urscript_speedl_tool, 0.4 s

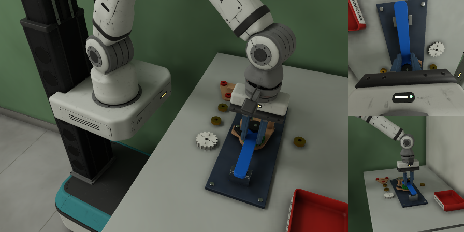R 171 491 502, 0 100 0, -92 0 40, 24. Base. Camera 562, -1 65 76, 100 1 0

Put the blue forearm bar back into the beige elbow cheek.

speedl(in_tool([0.000, 0.000, 0.027, 0.00, 0.00, 0.00]), a=5)
rq_move(255)
set_base([0.000, 0.000, 0.000])
